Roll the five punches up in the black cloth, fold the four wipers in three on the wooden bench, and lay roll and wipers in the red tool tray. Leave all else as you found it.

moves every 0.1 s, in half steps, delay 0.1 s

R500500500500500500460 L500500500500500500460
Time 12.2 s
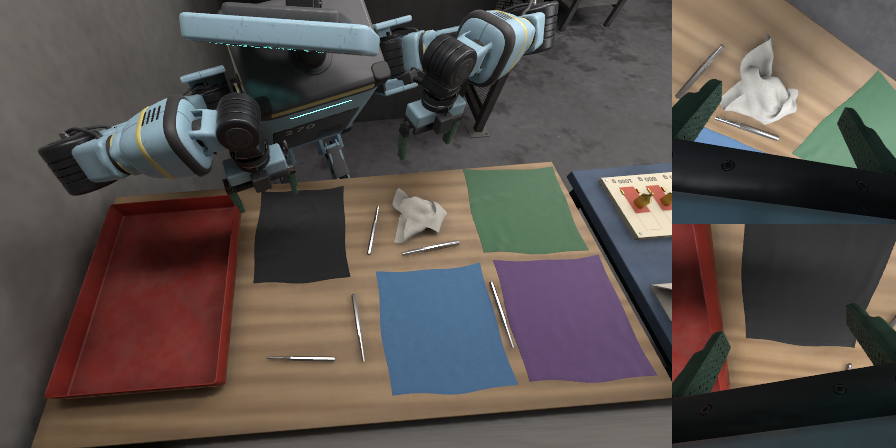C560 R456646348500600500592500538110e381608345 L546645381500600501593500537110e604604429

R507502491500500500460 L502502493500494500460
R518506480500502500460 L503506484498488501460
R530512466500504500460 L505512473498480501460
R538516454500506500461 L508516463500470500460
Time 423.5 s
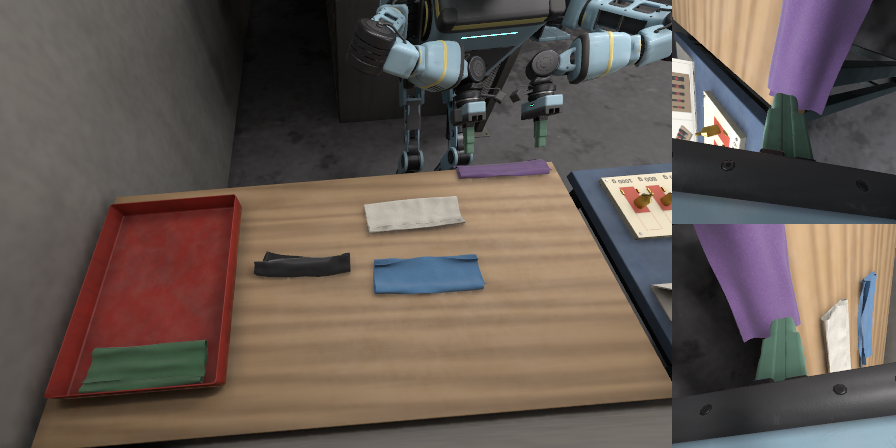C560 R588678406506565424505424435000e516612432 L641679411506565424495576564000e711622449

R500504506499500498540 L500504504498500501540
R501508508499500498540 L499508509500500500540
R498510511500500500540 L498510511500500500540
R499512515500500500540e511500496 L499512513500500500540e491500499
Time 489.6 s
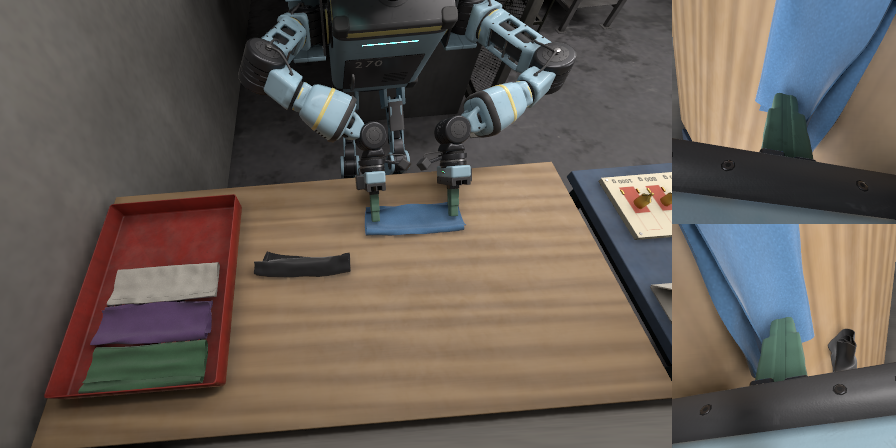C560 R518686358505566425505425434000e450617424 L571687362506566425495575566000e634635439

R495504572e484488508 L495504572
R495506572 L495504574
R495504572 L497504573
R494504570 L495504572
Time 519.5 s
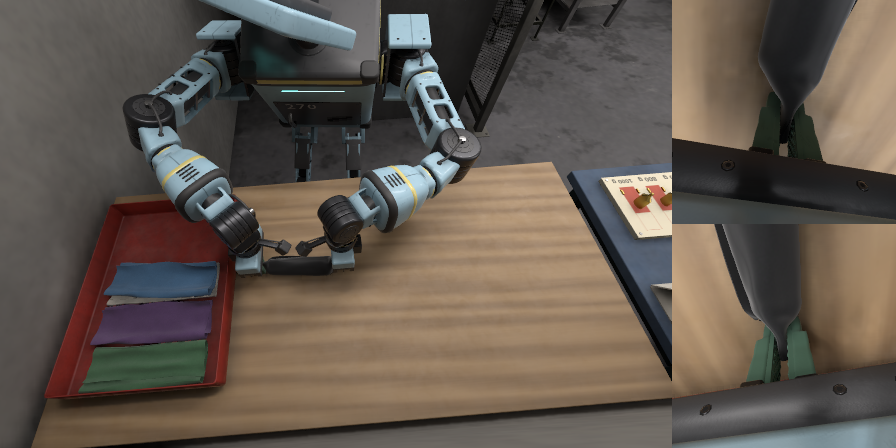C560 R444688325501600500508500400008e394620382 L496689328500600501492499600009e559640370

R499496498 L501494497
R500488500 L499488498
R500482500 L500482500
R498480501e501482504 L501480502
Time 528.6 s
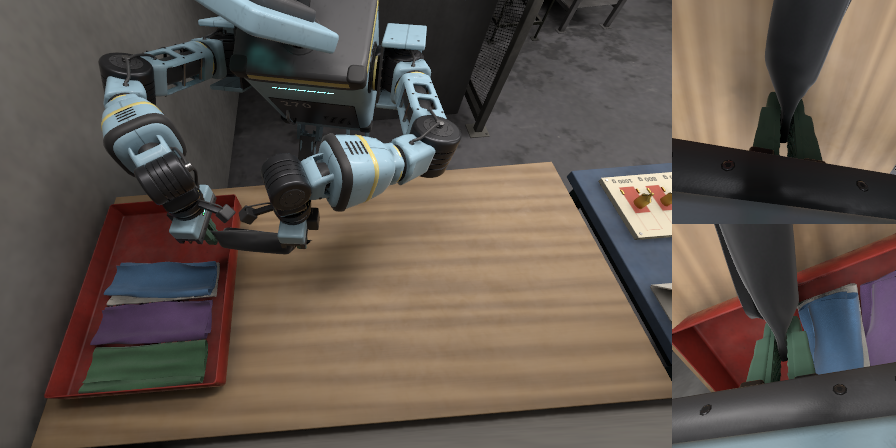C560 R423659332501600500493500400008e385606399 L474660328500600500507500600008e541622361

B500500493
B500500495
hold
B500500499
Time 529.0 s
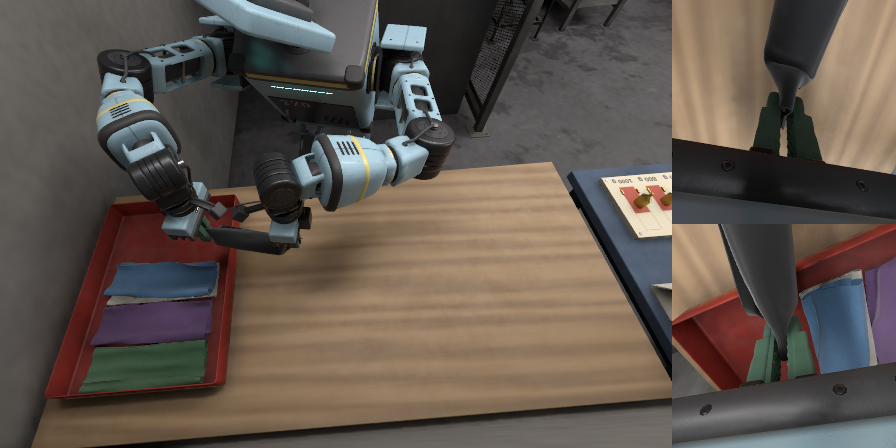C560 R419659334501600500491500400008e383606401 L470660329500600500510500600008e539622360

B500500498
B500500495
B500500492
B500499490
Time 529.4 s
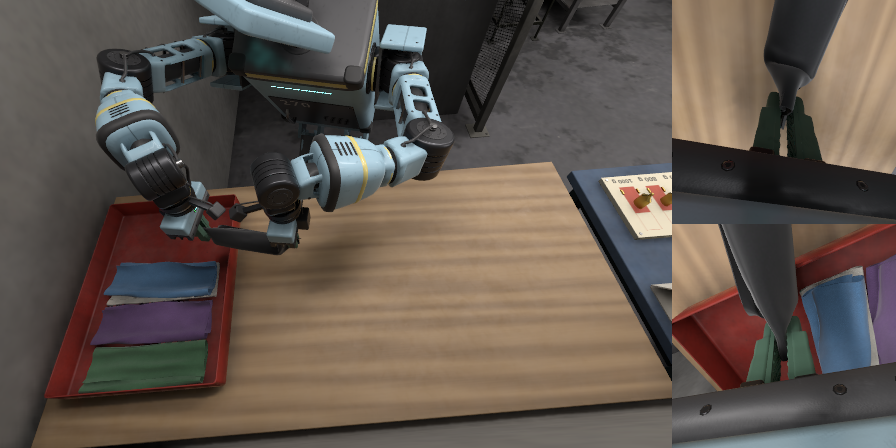C560 R418659334501600500490500400008e382606402 L469660329500600500510500599008e538622360

B500499489
B500500488
B500500486
B500500485
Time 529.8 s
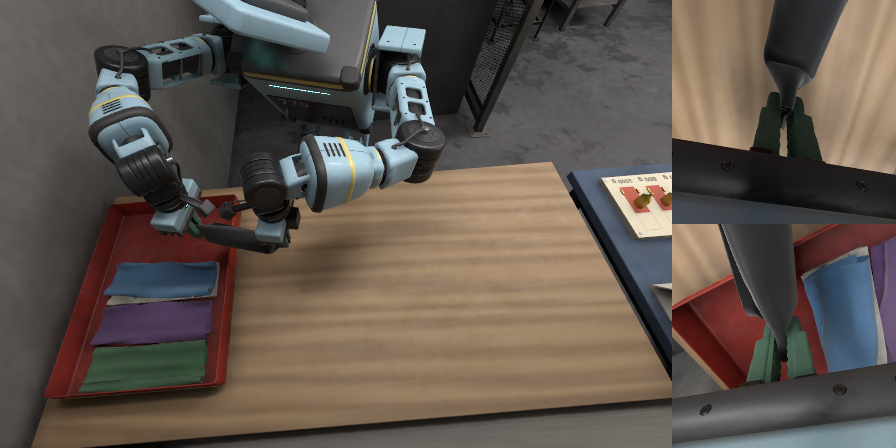C560 R413659337501600500487500401008e380606406 L464660329500600500514500599008e534622358

B500500484
R498498501 B500500483
B499500483
B499500483
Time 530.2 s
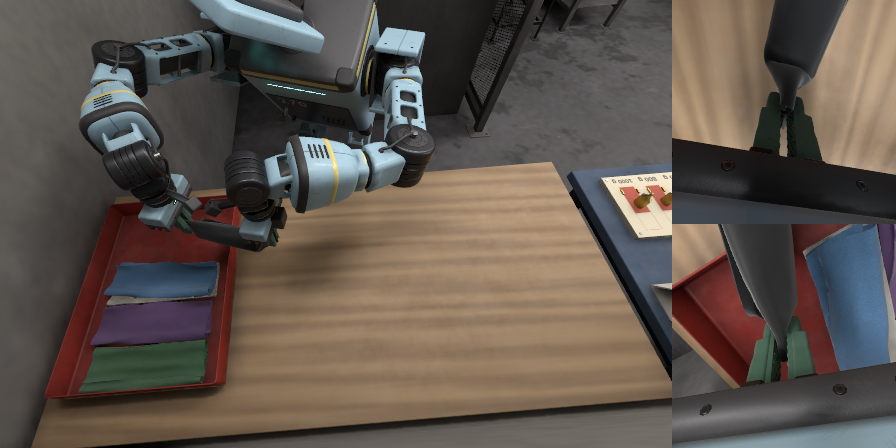C560 R407659340501600500482500402008e376606411 L457660330500600500519500598008e528622355

B500500484
B500500485
B500500485
B500500486
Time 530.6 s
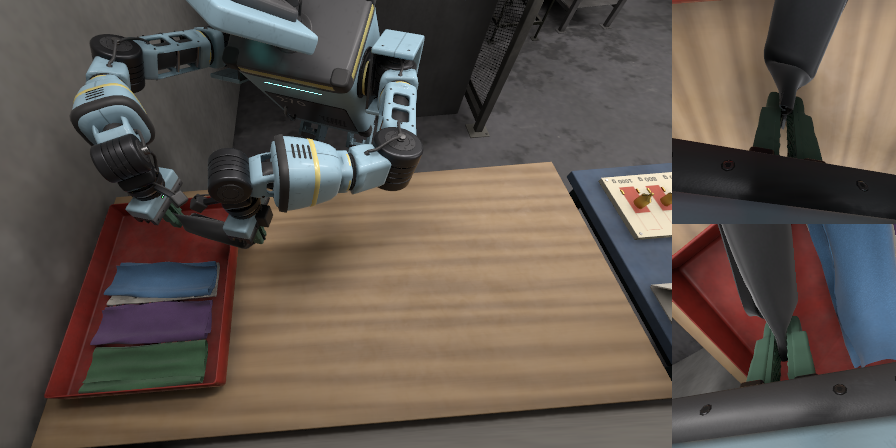C560 R400659344501600500477500403008e373606416 L450660332500600500523500597008e522622353

B500500488
B500500490
B500500492
B500500495
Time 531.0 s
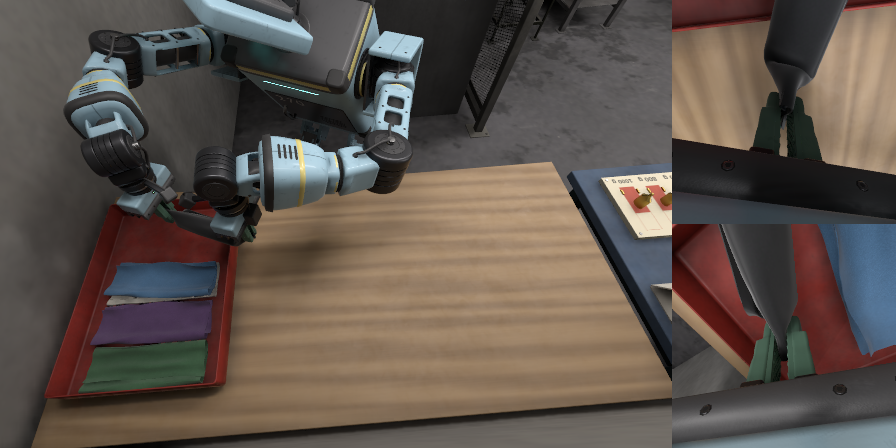C560 R395659347501600500473500404008e371606420 L444660333500600500527500596008e517622352

B500500497
hold
hold
hold
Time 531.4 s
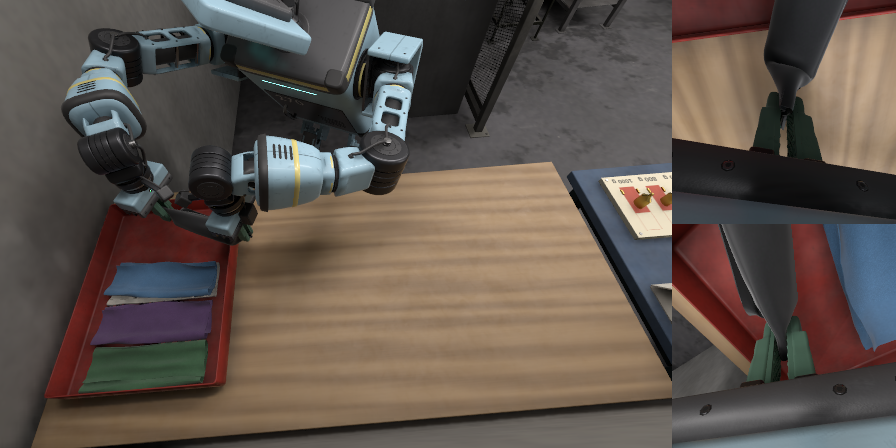C560 R393659348501600500472500404008e370606422 L443660334500600500528500596008e516622352

hold
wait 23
R489496498500498500500 L491496503500498500500
R476494494500494500500 L479494506500494500500
R463492492500490500500 L467492510500490500500
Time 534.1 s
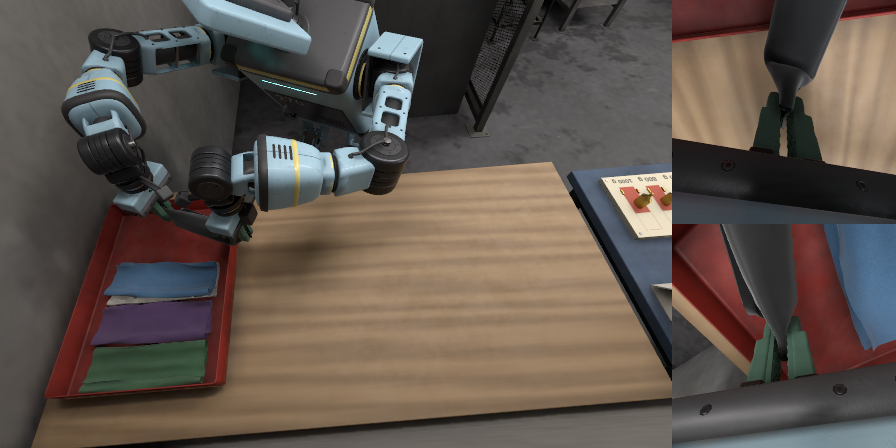C560 R393659348501600500473500404008e370606422 L442660334500600500527500596008e515622352

R455492493500488500500 L462492512500488500500
R453494494500488500500 L459492515500488500500
R455496493500488500500 L459494517500488500500
R456496495500488500500 L461496516500488500500
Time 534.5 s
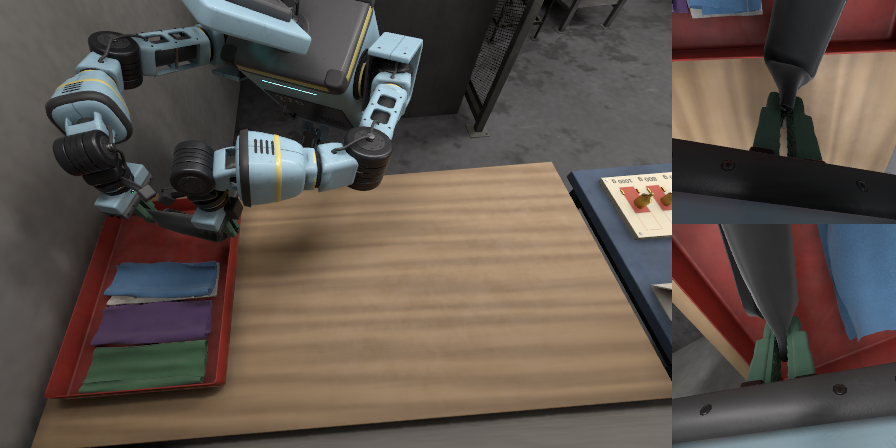C560 R384658346501600500481500402008e369608422 L434659336500600501519499598008e507621354

R456496497501488502500 L461496516500486500500
R456496497499488503500 L460496519498486501500
R456498497498486501500 L459498522498488501500
R453500500500486500500 L457502527500486500500
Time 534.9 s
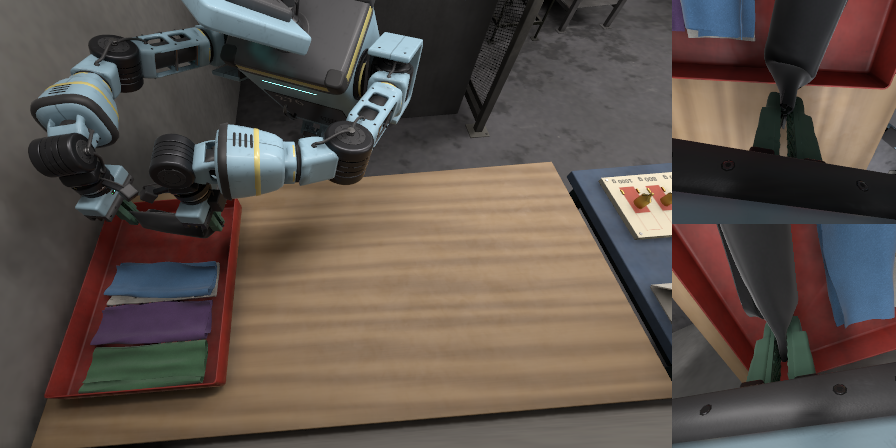C560 R374657345500600500490500400008e368610421 L425658340500600501509500600008e498620357

R451504505500486500500 L452504533500486500500
R450506508500486500500 L453506534500486500500
R452508509501486502500 L456508536500486500500
R464512507501488502500 L464512530500488500500
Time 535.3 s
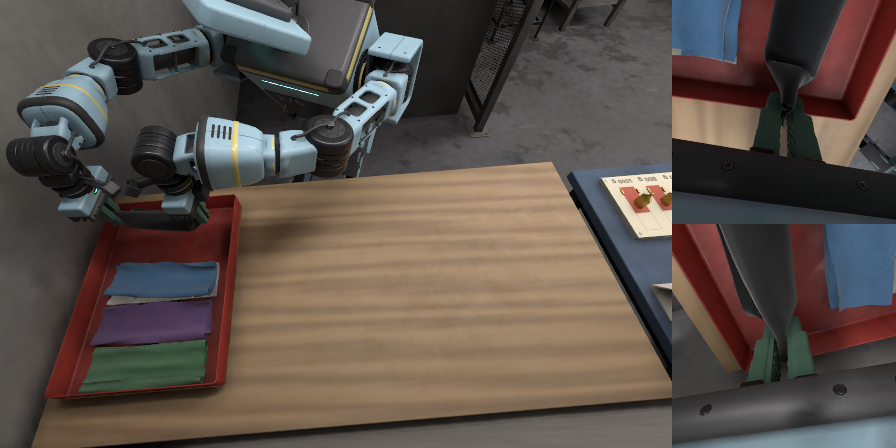C560 R363658346501600500501500400008e366612422 L415659346500600501499499600008e489620362

R474516505500490500500 L474516522500490500500
R486522503 L485522512
R494530502 L495532504
R501546502 L500546500
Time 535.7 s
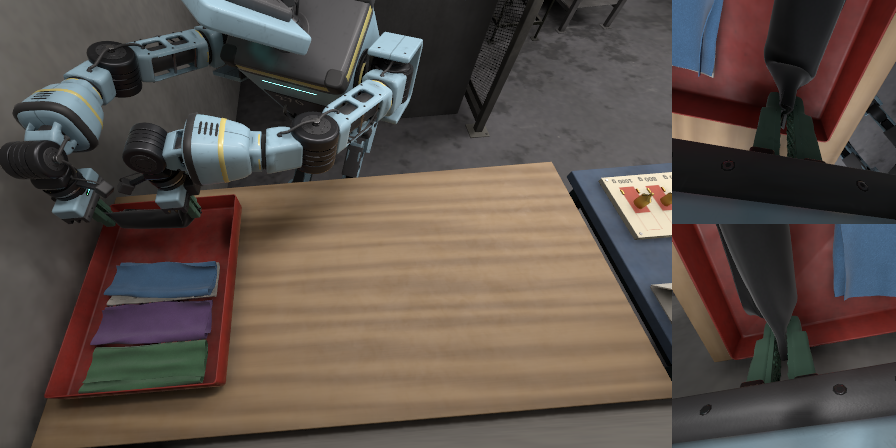C560 R357662347501600500509500400008e364614423 L408663351500600501492499600008e483622365

R500558500 L502558499
R500560500 L502560499
R501556497 L501556497
R502548495e500520496 L502548493
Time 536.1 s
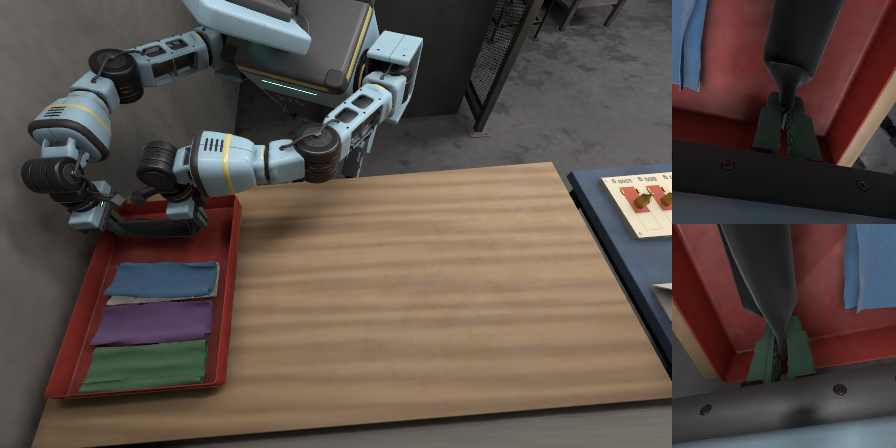C560 R357674347500600500508500400008e361620424 L408675351500600501492499600008e484628364

R501540491e507516491 L503540490
R500530489e510512488 L502530489
R501522491 L501524491
R500510496
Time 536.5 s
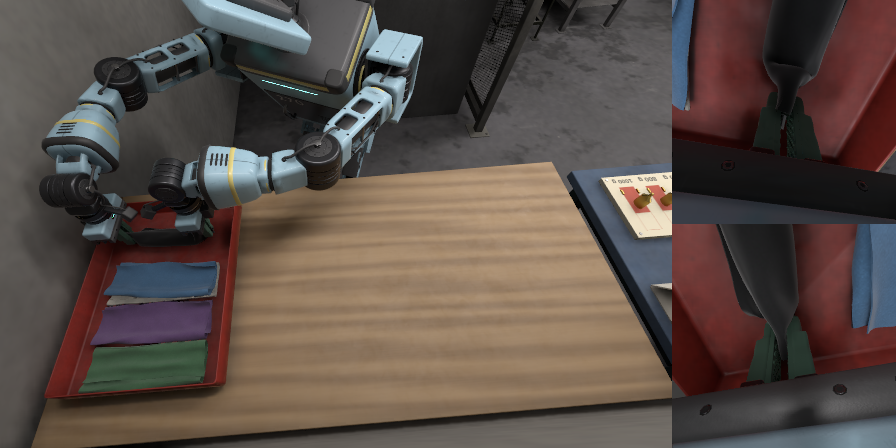C560 R357684345500600500508500400008e363624422 L409685349500600501492499600008e485633363

hold
L500500500
hold
R500502500
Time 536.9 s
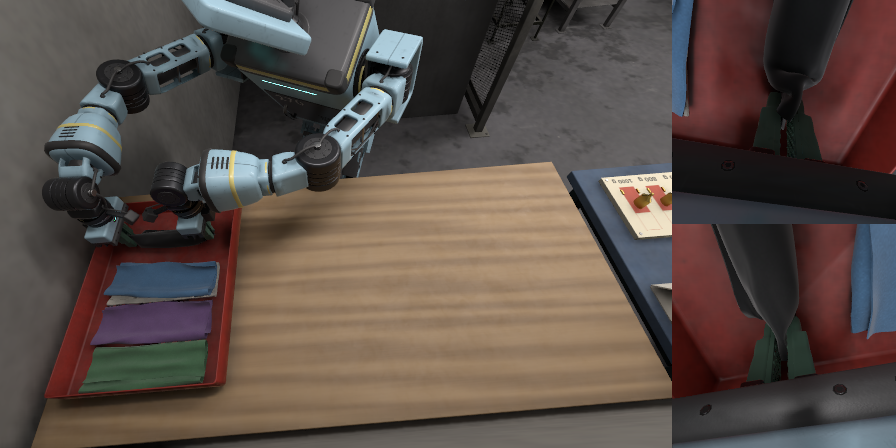C560 R357685345500600500508500400008e363625421 L409686349500600501492499600008e485634363

R500506500 L502506499
R497510499 L502510499
L502508499
hold
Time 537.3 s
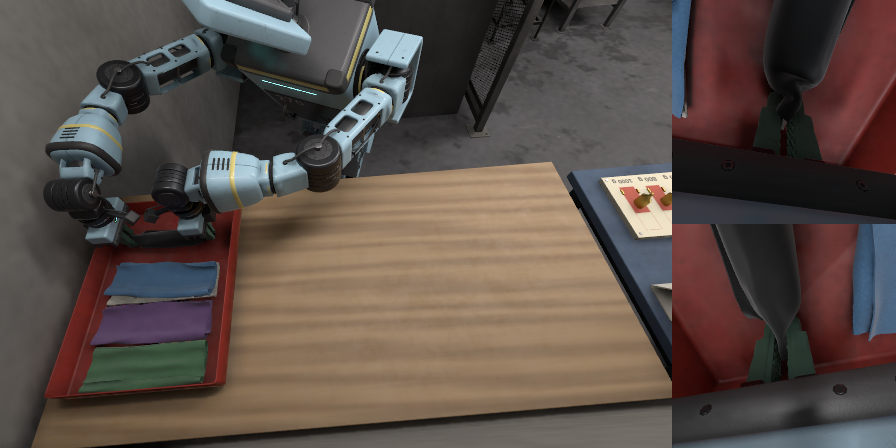C560 R357686345500600500508500400008e363625421 L409687349500600501492499600008e485634363

hold
R500502500500500500540 L500502500499500498540
hold
hold
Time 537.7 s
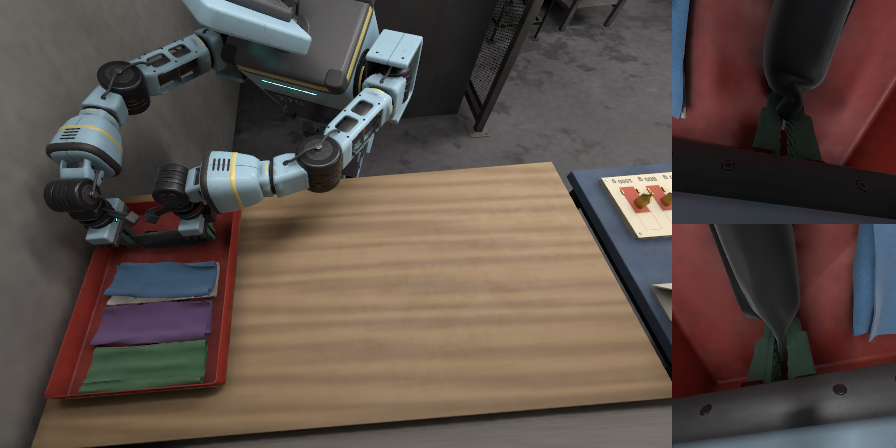C560 R357686345500600500508500400009e363625421 L409688349500600500492500600012e485635363

hold
hold
hold
hold
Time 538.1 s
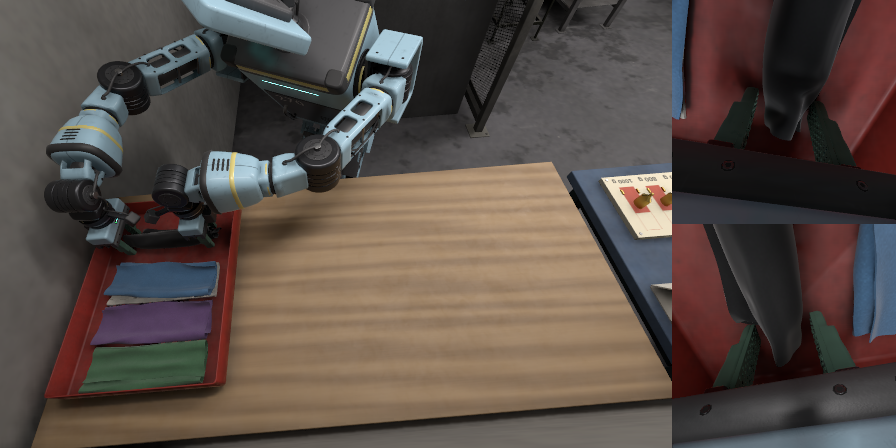C560 R357686345500600500508500400048e363625421 L409688349500600500492500600048e484635363

hold
hold
hold
R500490500 L500490500
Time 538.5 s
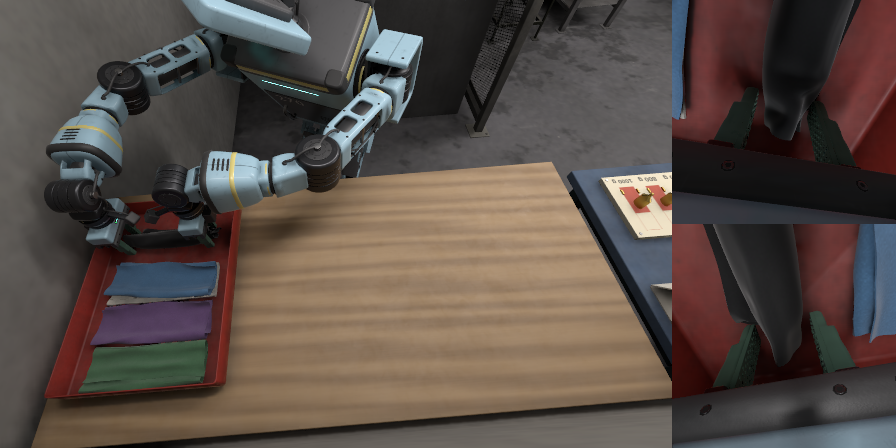C560 R357687345500600500508500400048e363625421 L409688349500600500492500600048e484635363

R500478500 L502478499
R498464501 L503466501
R496458500 L503458501
R496454500 L504456500
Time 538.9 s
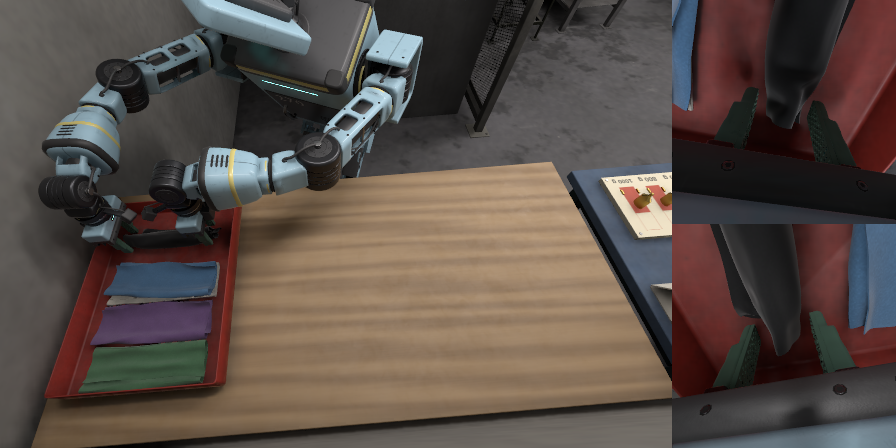C560 R357682345500600500508500400048e363623421 L409683349500600500492500600048e485632363

R498456501 L504456499498500501500
R497454499498500501500 L504454500
R497456499496500500500 L503454501496500500500
R496460500494500500500 L503460501496500500500
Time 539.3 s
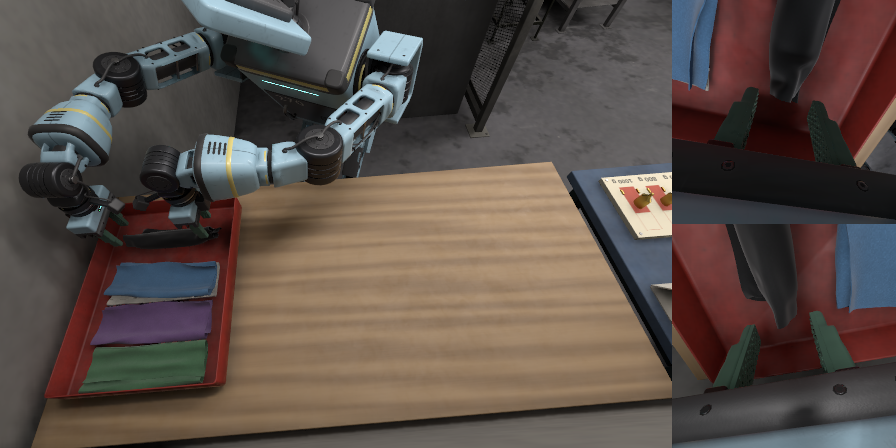C560 R356672345500600500508500400048e365619421 L410673349500600499492501600048e486627363

R496466501496500500500 L503466501496500500500
R498474501496500500500 L502474499496500500500
R497480499 L502480499
R497490499 L501490502498500501500
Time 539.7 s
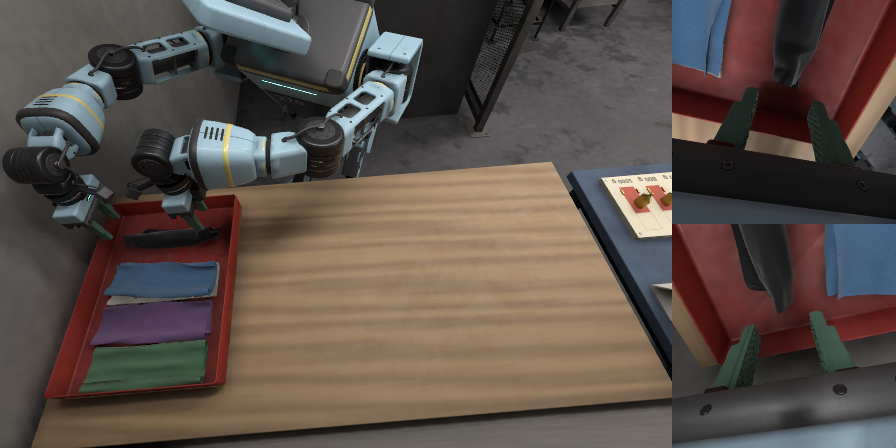C560 R356664345501600496508495400048e363615423 L411666349500600496492504600048e486622364

hold
hold
hold
R510490509500504500512 L515490499502504499512
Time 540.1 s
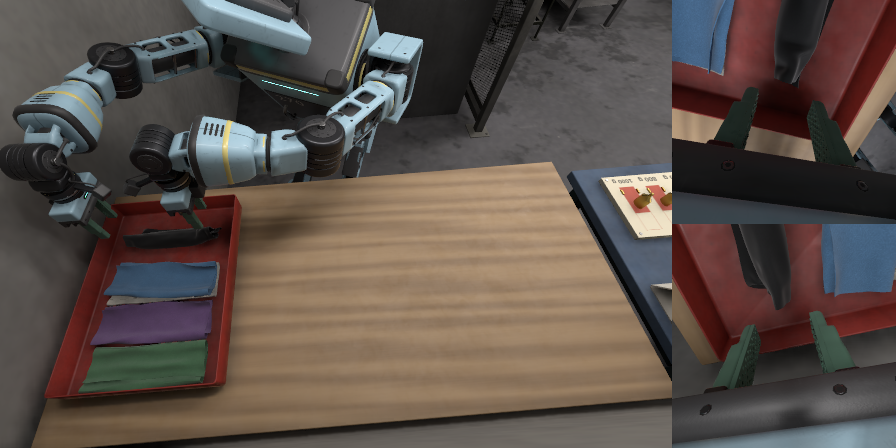C560 R355663345501600495508495400048e364615423 L411664349500600495492505600048e486622363

R521476518503508501500 L530476502504508499500
R531462527504512500500 L548464504504512500500
R540458534504516500500 L557458505504516500500
R544460537504516500500 L563460504504516500500e559476476
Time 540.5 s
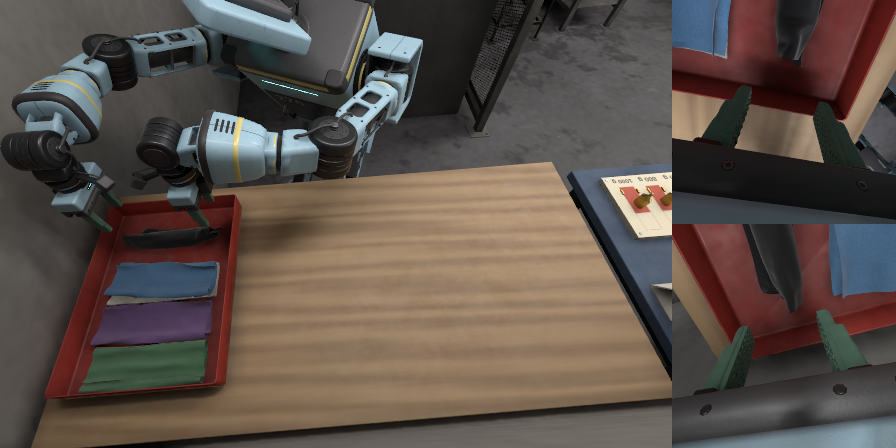C560 R360657349500600497501497400060e362611426 L419659350500600497499503600060e492620360

R544466539504516499500 L564466506504514499500e566464482
R545474541504516499500 L565474508504514499500
R548480542502514499500 L565478508502514499500
R550484543501514497500e488474530 L565482508502516499500e565488487
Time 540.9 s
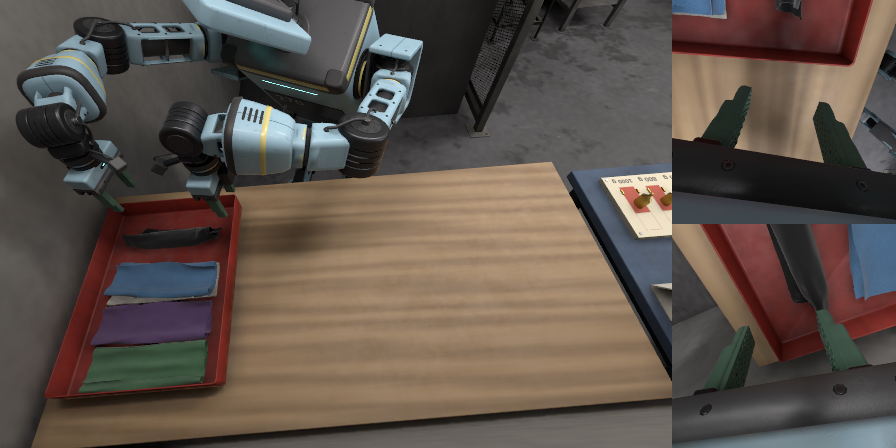C560 R370650358499600500489500401060e359605432 L433652351500600500510500599060e506614356

R553484545501514497500 L567484509502516499500e567476492
R553484546500514500500 L568486511500514500500e568482494
R555488546500514500500 L568488511500512500500e566492495
R556488548500514500500 L569490513501512497500e563498496
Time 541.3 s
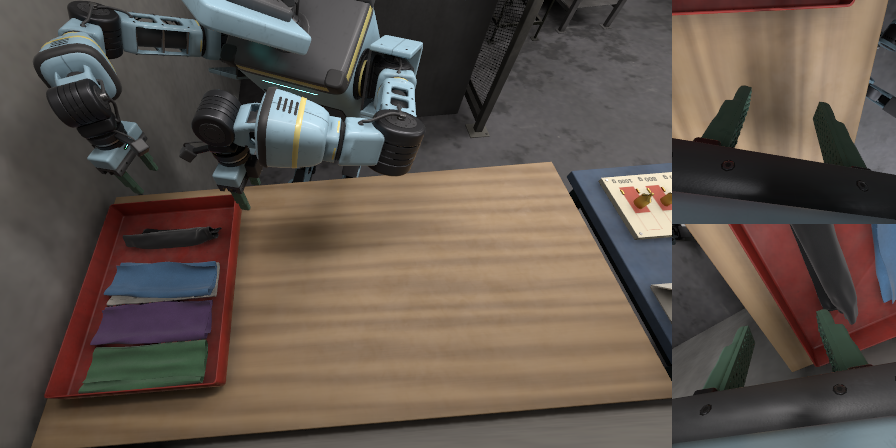C560 R382647368499600500479499402060e356600439 L448648353499600500522501598060e521611354

R557490549502514499500e492492518 L569490513501514497500e563500498
R560492553501514497500e490502512 L569492515500514500500
R559494551501512497500e492500512 L568492516500512500500
R555494546500510500500e495504504 L562494513500512500500
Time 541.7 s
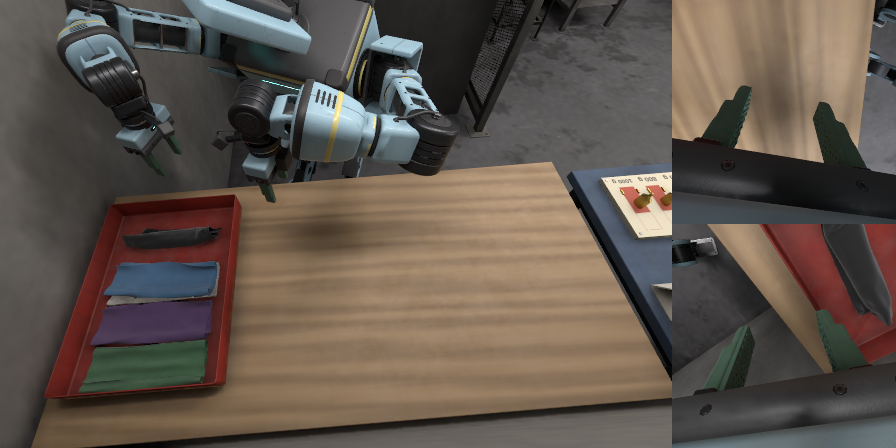C560 R395645379500600500468500405060e355597443 L463646357499600500531501595060e536611353

R549496541500510500500e496506501 L555496512502510499500
R538500533502508499500 L542500510502506499500
R526498524502506499500 L531500508499506498500
R516500513 L517500505
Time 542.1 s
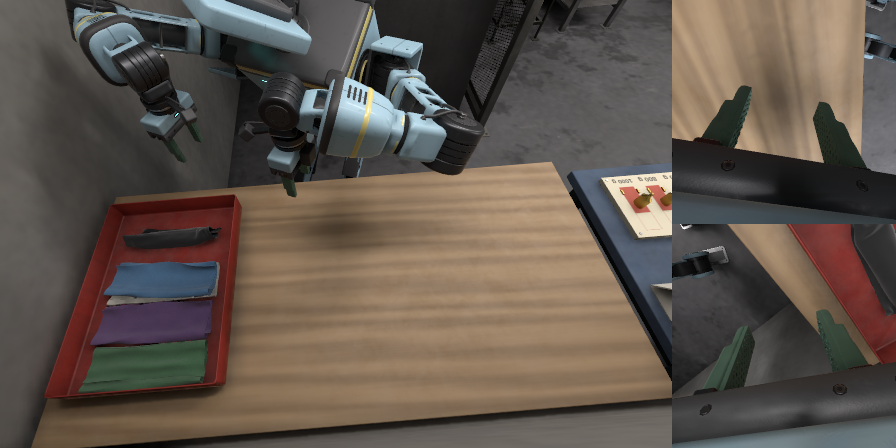C560 R405644387500600500462500407060e354598444 L474646359499600500538500593060e547612354

hold
hold
hold
hold
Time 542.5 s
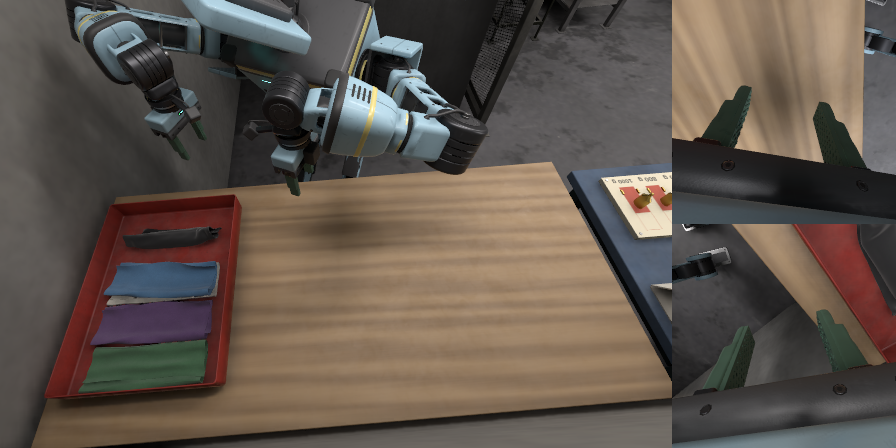C560 R406644388500600500461500408060e354597444 L475646359500600500539500592060e549612355

hold
hold
hold
hold
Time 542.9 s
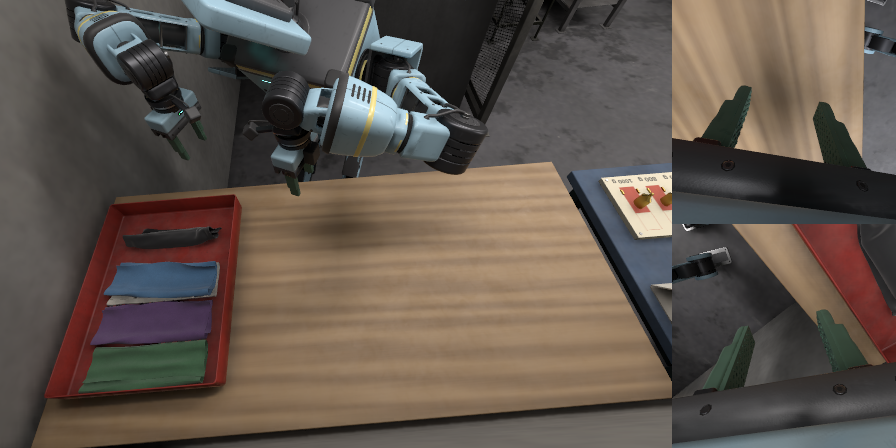C560 R406644388500600500461500408060e354597444 L475646359500600500539500592060e549612355

hold
hold
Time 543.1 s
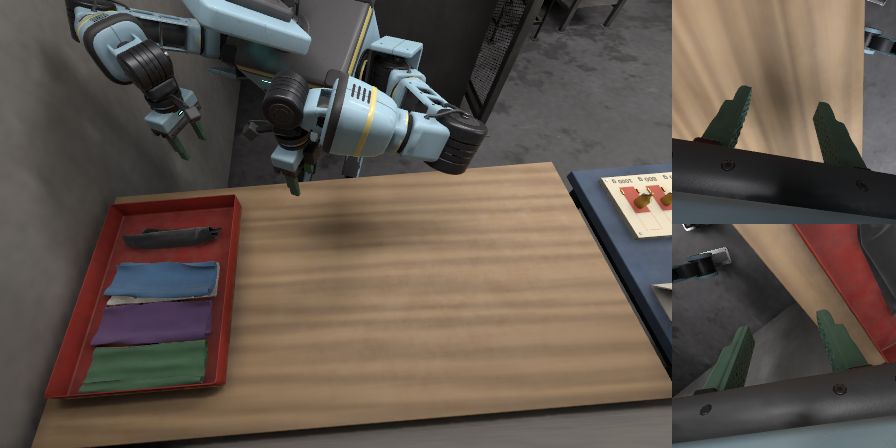C560 R406644388500600500461500408060e354597444 L475646359500600500539500592060e549612355

hold
hold
hold
hold
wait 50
done
